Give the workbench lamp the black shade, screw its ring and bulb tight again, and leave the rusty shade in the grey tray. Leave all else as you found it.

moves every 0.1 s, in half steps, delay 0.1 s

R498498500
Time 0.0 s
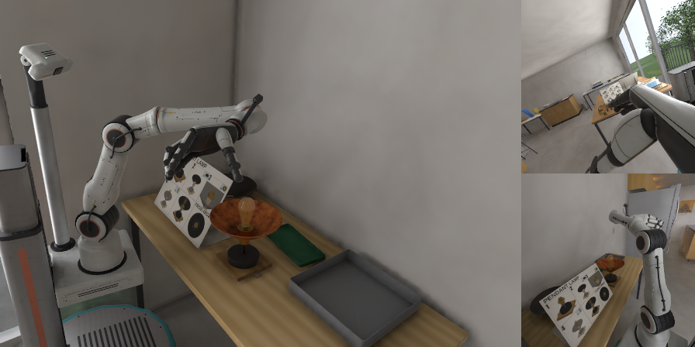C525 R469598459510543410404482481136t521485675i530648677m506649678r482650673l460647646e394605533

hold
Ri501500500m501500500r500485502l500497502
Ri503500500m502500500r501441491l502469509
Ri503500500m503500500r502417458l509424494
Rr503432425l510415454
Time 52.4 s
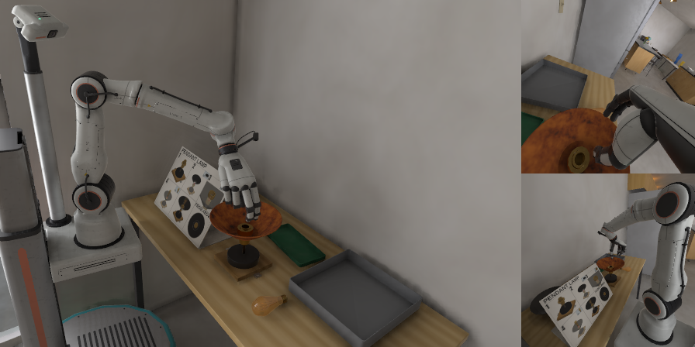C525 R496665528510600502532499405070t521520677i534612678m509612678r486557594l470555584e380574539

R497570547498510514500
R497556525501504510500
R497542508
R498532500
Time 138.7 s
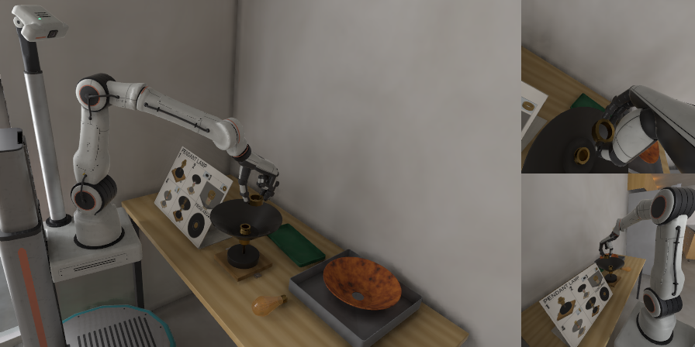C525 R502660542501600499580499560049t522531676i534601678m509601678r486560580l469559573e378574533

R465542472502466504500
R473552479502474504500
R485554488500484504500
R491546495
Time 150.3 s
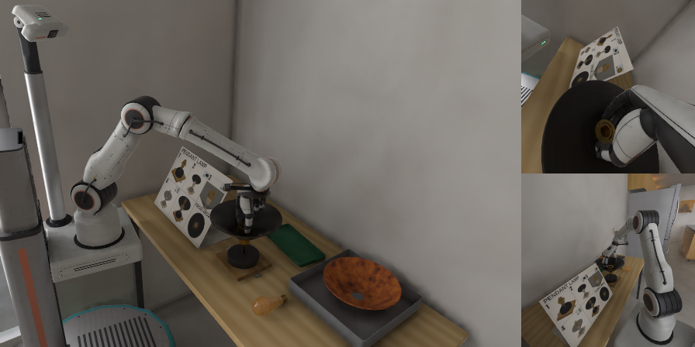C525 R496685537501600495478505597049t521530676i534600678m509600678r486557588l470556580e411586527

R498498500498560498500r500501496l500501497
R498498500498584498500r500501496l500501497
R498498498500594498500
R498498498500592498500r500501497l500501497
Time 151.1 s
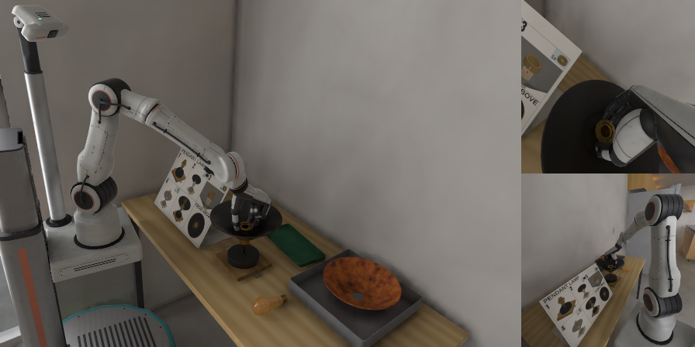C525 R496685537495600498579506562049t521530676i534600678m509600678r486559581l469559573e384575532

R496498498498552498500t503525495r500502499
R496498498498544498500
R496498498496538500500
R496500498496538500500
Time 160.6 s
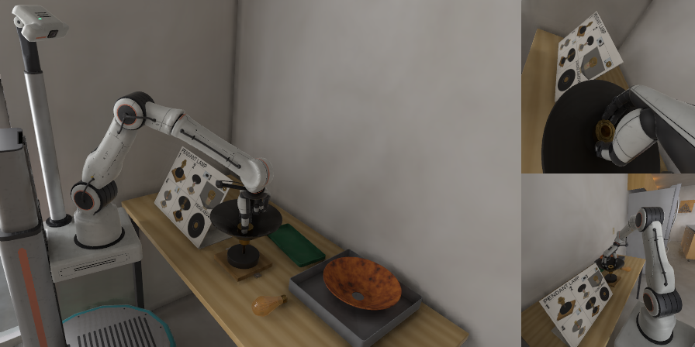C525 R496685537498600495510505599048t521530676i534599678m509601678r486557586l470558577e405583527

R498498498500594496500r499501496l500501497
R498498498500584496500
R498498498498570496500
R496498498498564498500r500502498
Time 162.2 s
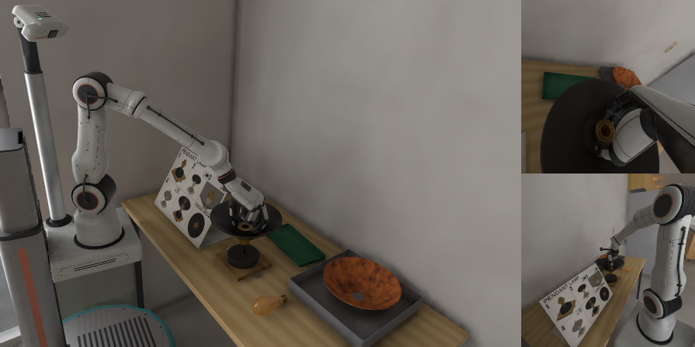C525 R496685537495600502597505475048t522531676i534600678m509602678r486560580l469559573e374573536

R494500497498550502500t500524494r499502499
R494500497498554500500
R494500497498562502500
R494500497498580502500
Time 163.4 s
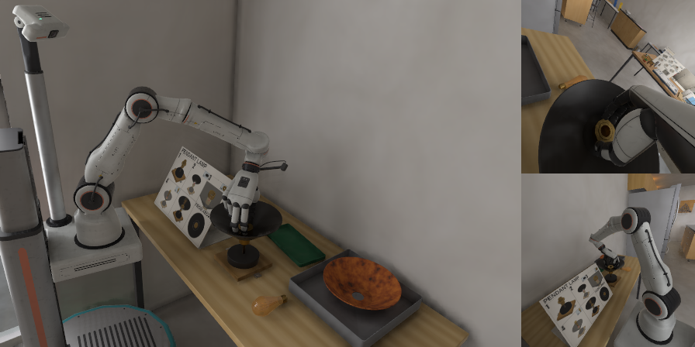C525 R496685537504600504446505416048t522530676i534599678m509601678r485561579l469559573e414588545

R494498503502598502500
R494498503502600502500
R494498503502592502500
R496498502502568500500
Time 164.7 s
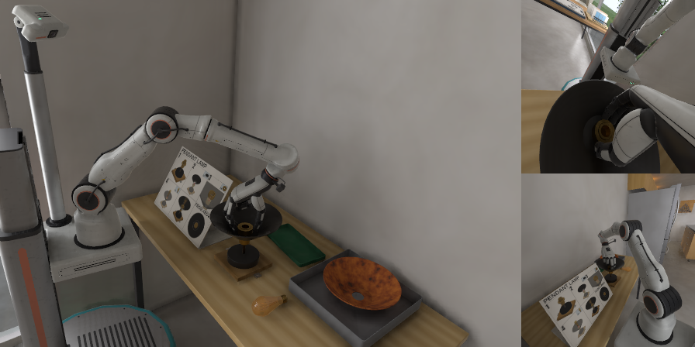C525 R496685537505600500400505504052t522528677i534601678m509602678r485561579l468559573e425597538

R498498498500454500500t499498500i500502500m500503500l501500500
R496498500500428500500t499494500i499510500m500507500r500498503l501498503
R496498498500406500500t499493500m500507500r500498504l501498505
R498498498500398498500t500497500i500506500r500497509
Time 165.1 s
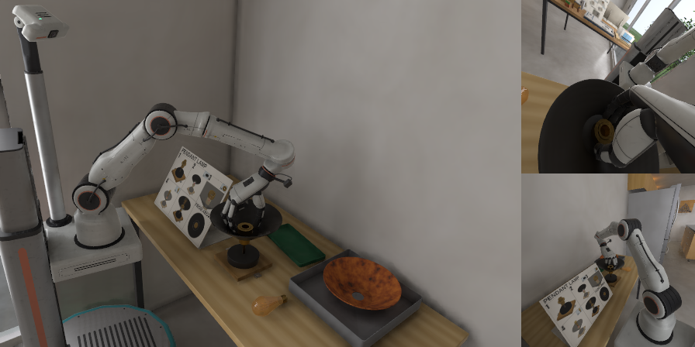C525 R496685537505600503407505464062t521524677i534608679m509607678r485560581l469558575e423595541

R500498498498398500500r500499506l501498508
R500496498498398500500l501499506
R500496498498398498500t500501500r500500503l501499505
R498496500498396498500r500500503
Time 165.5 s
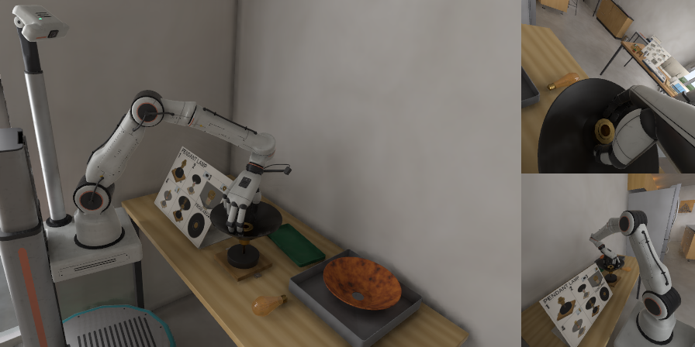C525 R496686537502600506467506406067t521522677i534611679m509611678r486558589l469556583e407584545

R498496500498398498500r500500503
R500496500500396498500r500500503
R498496500500398498500r500499502
R498496500500396498500
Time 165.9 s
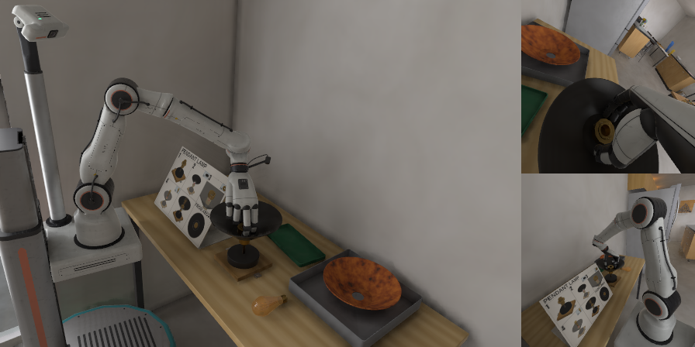C525 R496686537497600505542506409067t521522677i534611679m509611678r486558593l470555584e388576541

R498496500500400498500r500499501
R498496500500416496500
R496496500502436496500
R496498500502446498500
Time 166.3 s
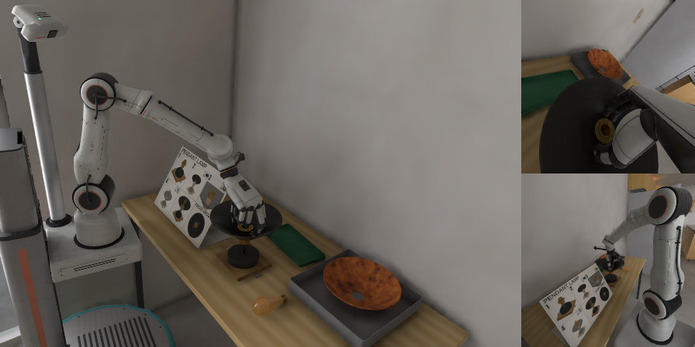C525 R496686537494600503587506451067t521523677i534611679m509611678r486557594l470555584e376574537

R498498500502450498500
R500498500502456498500
R500496498500460498500
R498498498500462498500
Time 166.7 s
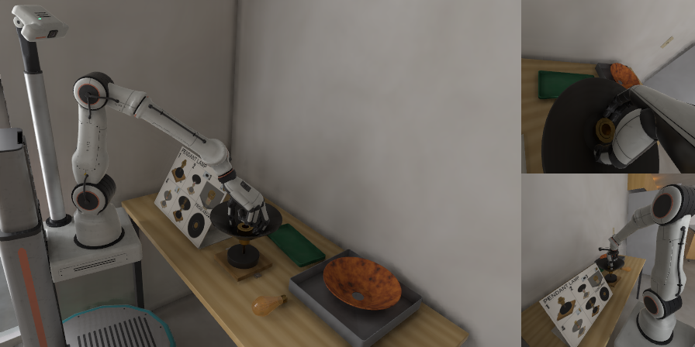C525 R496686537494600501598507479067t521523677i534611679m509611678r486557594l470555584e374573536

R498498500502462498500
R500498500502462498500
R500498498502462498500
R498498498500460498500
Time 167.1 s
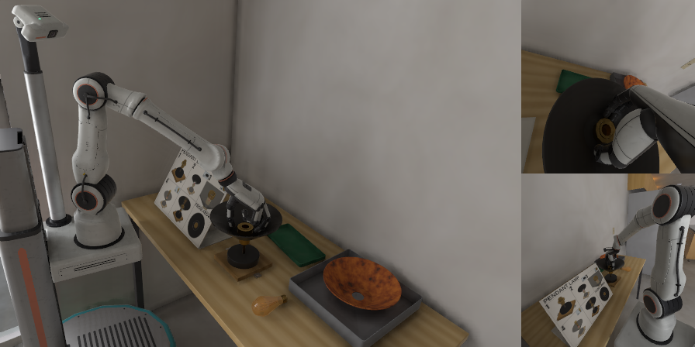C525 R496685537494600499599506511067t521523677i534611679m509611678r486557594l470555584e375573535

R498498498500460500500
R498500500502460500500
R500500500502460500500
R500498500502456500500
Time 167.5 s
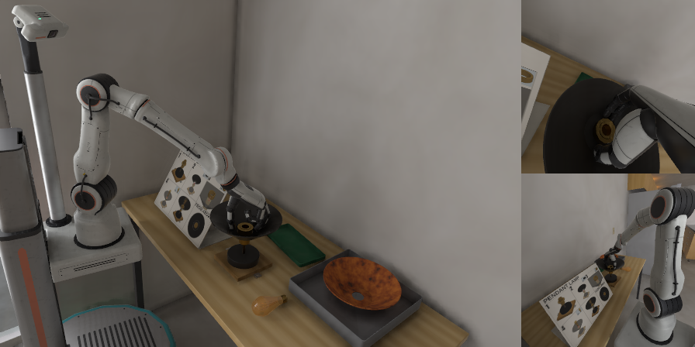C525 R496685537495600497592506540067t521523677i534611679m509611678r486557594l470555584e379574533

R498500500502446500500
R498500498502440500500
R498500498502434500500
R498500498500424500500
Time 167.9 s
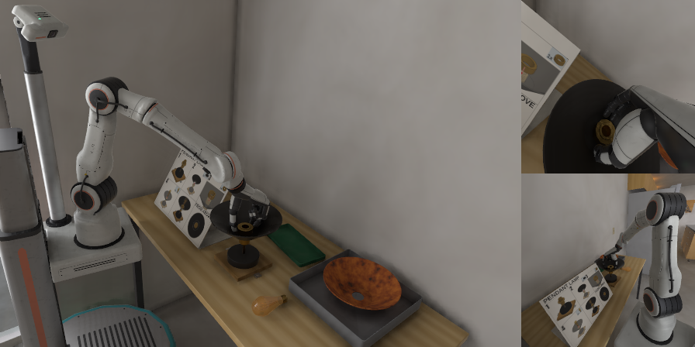C525 R496685537497600496565505575067t521523677i534611679m509611678r486557594l470555584e388576530

R498500498500412502500
R498502498500404502500
R498502498500404502500
R498502498500422504500
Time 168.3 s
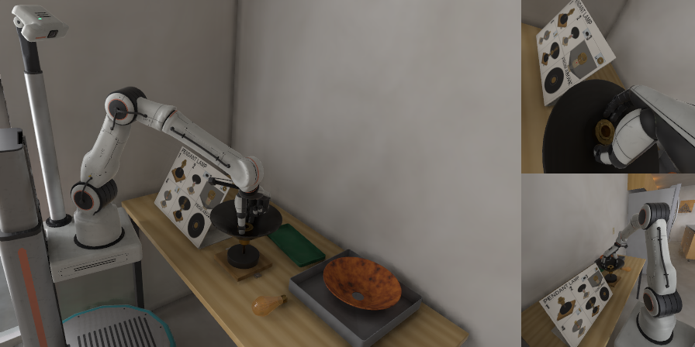C525 R496685537502600494501506600067t521523677i534611679m509611678r486557594l470555584e405583527

R498500498500448504500
R498500500500474504500
hold
R498500498498498502500
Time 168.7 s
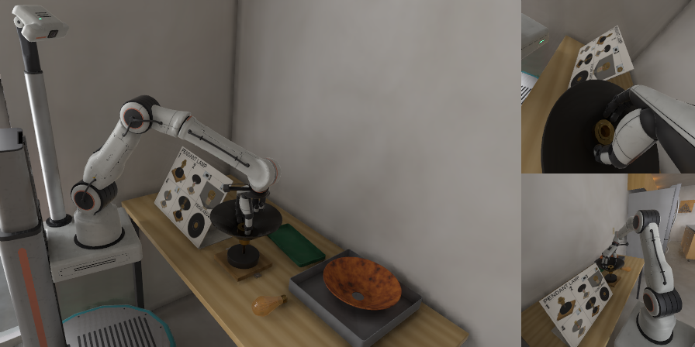C525 R496685537502600495477505597067t521523677i534611679m509611678r486557594l470555584e412587527

hold
hold
R498500500t500503500i500496500m500497500
Rt500505500i500494500m500494500
Rt500505500i500493500
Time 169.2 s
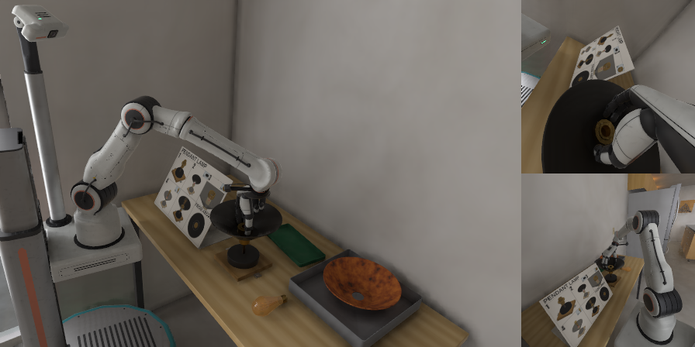C525 R496685537501600495476505597063t521524677i534608679m509609678r486557594l470555584e412587527

Rt500505500i500493500m500494500
Rt500504500i500493500m500494500
Rt500499500i500493500m500494500
Rt500504499i499496499m500498499
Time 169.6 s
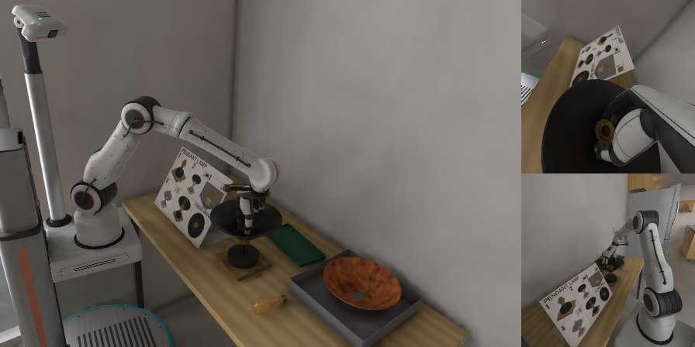C525 R496685537501600495476505597052t521528677i534601679m509602679r486557594l470555584e412587527

Rt501514498i499492498m500495498r500501497l500501498
Rt502524495i498489497m499491496r500500496l501500496
Rt502526494i498487496m499489496r500500496l501501496
R498498500500504500500t502526494i498485496m500487496r500500496l501501496
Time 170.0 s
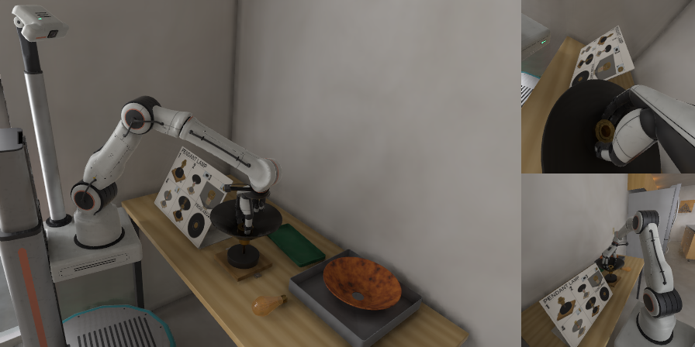C525 R496686537501600495476505597050t521530677i534600678m509601678r486558591l470556582e412587527

R498496500500522500500r500500496l501501496
R498496500500544500500r500501496
R498496500500570498500i498485497r500501496l500501497
R498496500500592498500r500501496l500501497
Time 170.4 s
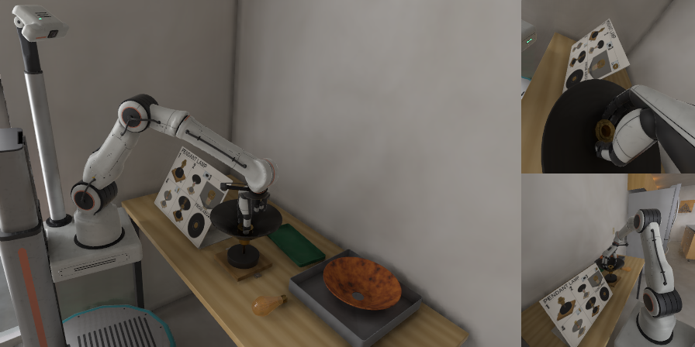C525 R496686537499600494500506600049t521530676i534600678m509601677r486558586l470557577e405583527

R498496498500598498500
R498498498500592496500r499501497l500501497
R496498498500582496500
R496496498500572496500r500502498l500501498
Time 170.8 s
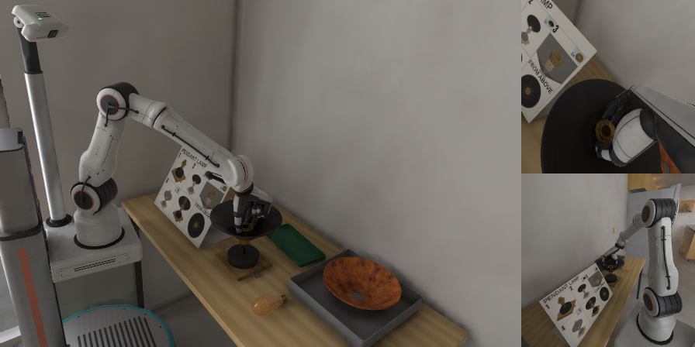C525 R496686537495600496565506576049t521530676i534600678m509601678r486559581l469559573e389576530

R496498498498564496500
R496498498498556498500
R496498498498546498500r499502499
R496498498498540498500
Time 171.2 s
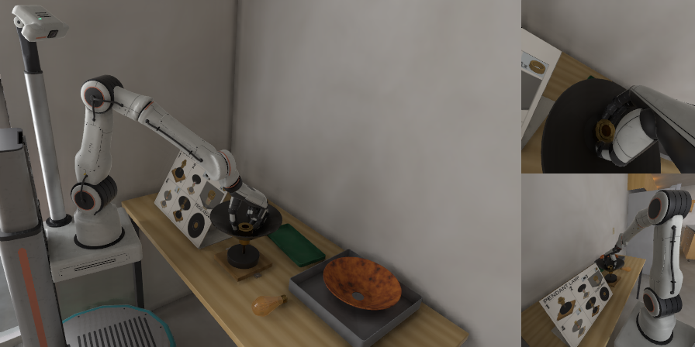C525 R496686537494600499592505539048t521531676i535600678m509601678r486560580l469559572e379574533

R496498498496538500500
R496498498498538500500
R494498499498540500500
R494498499498538500500
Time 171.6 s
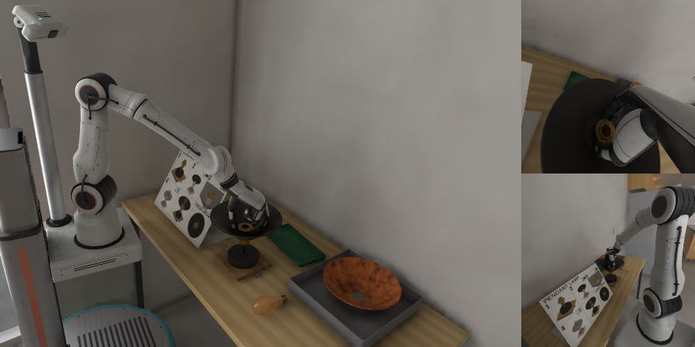C525 R496686537495600501599505510048t521531676i535600678m509601678r485561580l469559572e375573535

R496498498498536500500
R494498499498536500500
R494498499498536502500
R494498499498538502500
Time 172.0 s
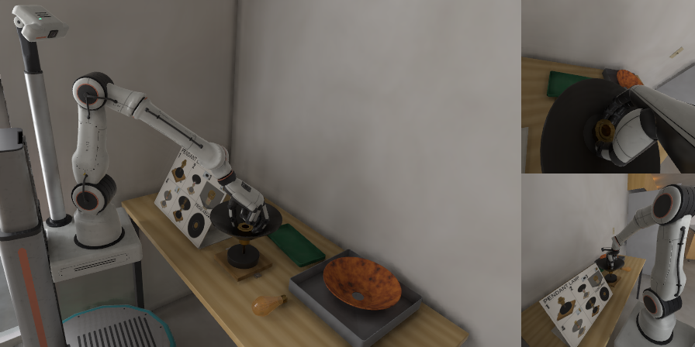C525 R496686537495600502598505482048t522531676i535600679m509601678r485561580l469559572e374573535

R494498499496544502500
R494498499496550502500
R496498498498554500500
R494498497498560500500
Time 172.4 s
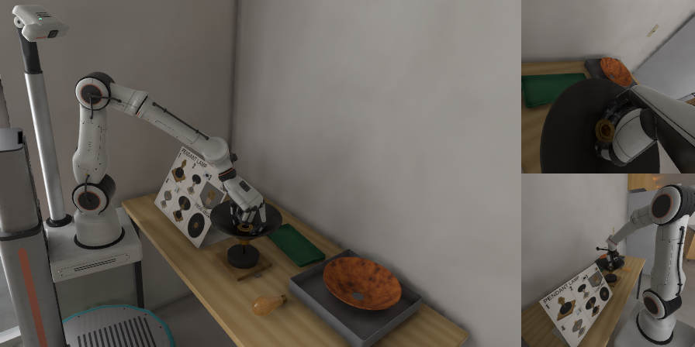C525 R496686537495600503589505454048t522531676i535601679m509601678r485561580l469559572e376573536

R494496499498578502500
R496496498498594502500
R496496498498602502500
R494496499498604502500
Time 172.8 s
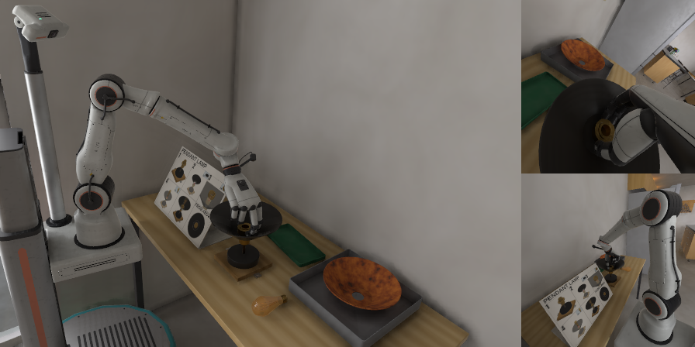C525 R496686537499600506541505409048t523531676i535600679m509601678r485561580l469559572e390577541

R494496499498600504500
R494496501500600504500
R496496500500600502500
R494496501500600502500
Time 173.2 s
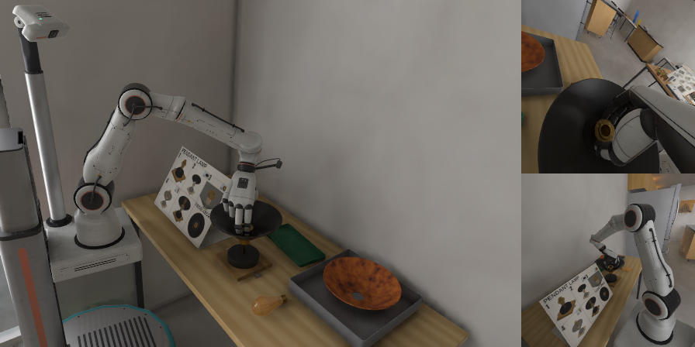C525 R496686537503600505464506407048t523531677i535600679m509601678r485561580l469559572e409585545

R494496501502600502500
R496496500502600502500
R496496502502600502500
R496496502502592502500
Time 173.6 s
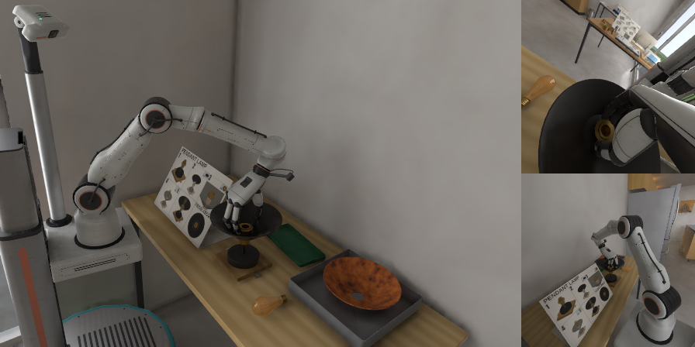C525 R496686537506600501410506457048t523531677i535600679m509601678r485561580l469559572e422594542

R496496500502572502500
R496496500502546500500
R496496500502522500500
hold
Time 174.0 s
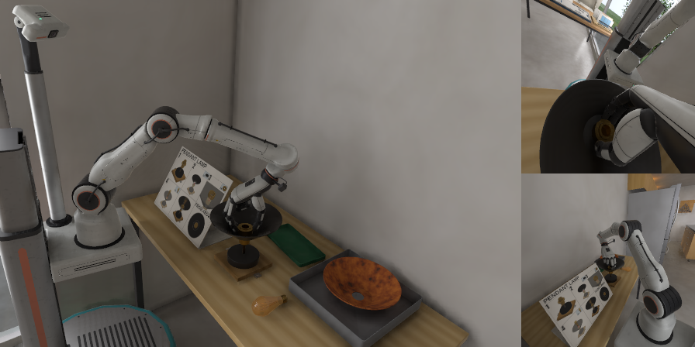C525 R496686537505600499400505504048t522530676i535600679m509600678r485561580l469559572e426597538

hold
Rt500517497i498490498m500492498
Rt500504500i500498500m500498500
Rt500499500i500501500m500501500
R496496500500494500500t500499500i500501500m500501500
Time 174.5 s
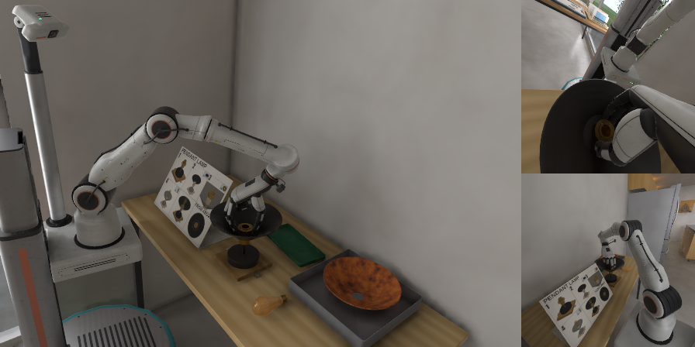C525 R496686537505600500400505505051t522529677i535601679m509601678r485561580l469559572e426597538

R498496500500476500500t500499500i500502500m500502500
R498498500500454500500t500498500i500502500m500503500
R498500500500428500500t499494499i500508499m500507499r500499502l500499502
R498500498498408502500i499508499m500507499r500500505l501496504
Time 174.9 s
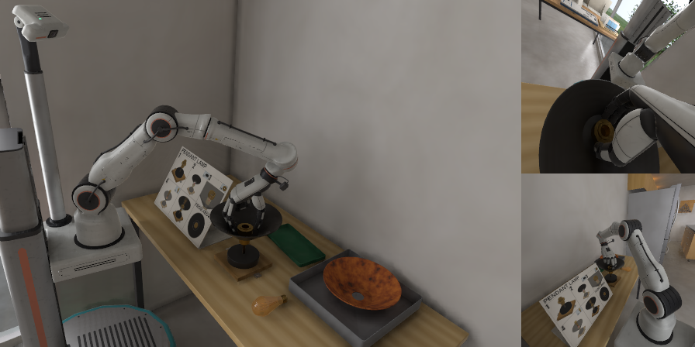C525 R496686537505600502402505480056t522527677i535603679m509604678r485561580l469559572e423595541

R498496498498398502500t499497500m500505500r500498505l501497507
R498496500498396500500r500497509l501499504
R498496500498396500500r500497507l501500503
R498498500496396498500r500499506l500501505
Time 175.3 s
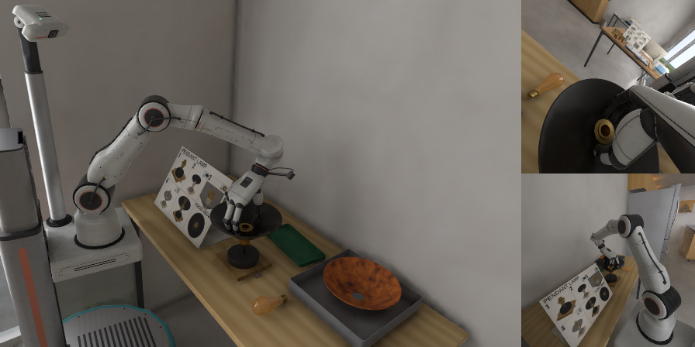C525 R496686537502600505443505418067t521522677i534611678m509611678r486558588l469556578e411586545

R500498500498396498500r500500503
R498496500498396498500r500500503l501500502
R498496500498396498500l501500502
R498498500500396498500l501499501
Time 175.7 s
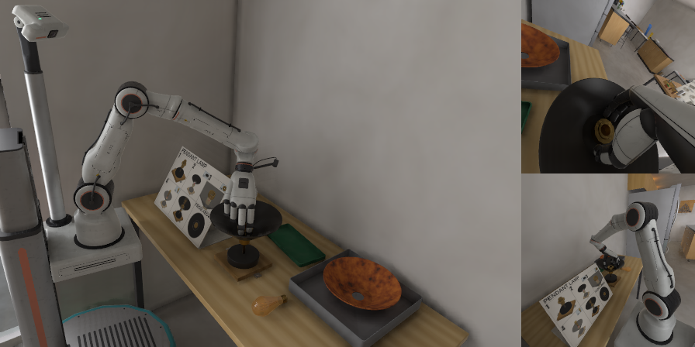C525 R496686537498600504519504402067t521522677i534611678m509611678r486557593l469556583e392577542

R498498500500400496500l500499502
R496498500500402496500
R496496498502422496500
R498496498502444496500l501500500
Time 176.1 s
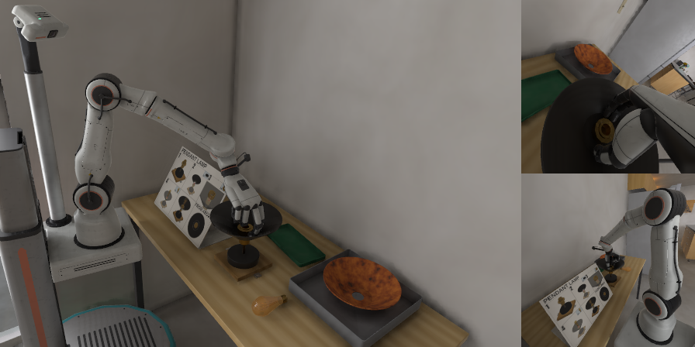C525 R496686537496600501581503441067t521522677i534611678m509611678r486557594l469555585e377574537

R498498500502454496500
R498500500502456498500
R498498498502460498500
R500498498504464498500
